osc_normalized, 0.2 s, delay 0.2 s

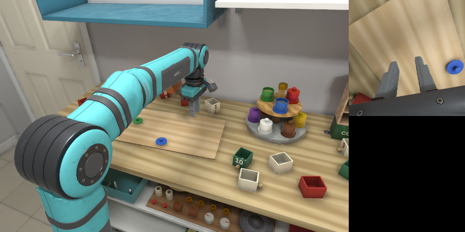R 635 -233 118, 0 0 -100, -87 49 0, 28. Camera -154 -244 641, 82 10 -57, 8 -100 -6

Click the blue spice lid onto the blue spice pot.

[-0.107, 0.245, -0.053, -0.003, 0.007, -0.054, 0.49]
